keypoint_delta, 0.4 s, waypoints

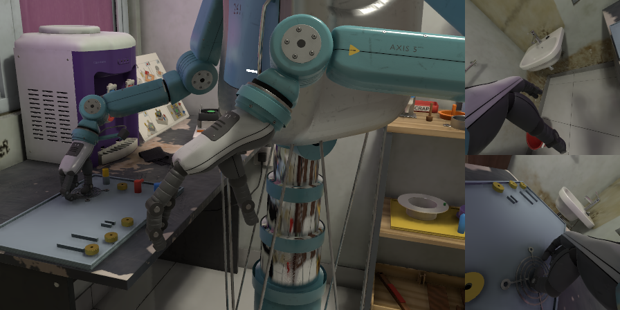R -368 451 1033, 0 100 0, -37 0 -93, 9, tips 18 29 107, 18 63 108, 6 43 66. L -26 241 483, 0 100 0, 90 0 43, 96, tips 15 12 123, 21 -106 124, 4 -106 125. Base. Camera 1163, 1 31 95, 100 -2 0

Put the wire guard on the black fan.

R500496500497500492503500508t499503498i501494498m500501497 L500500500 B500500500
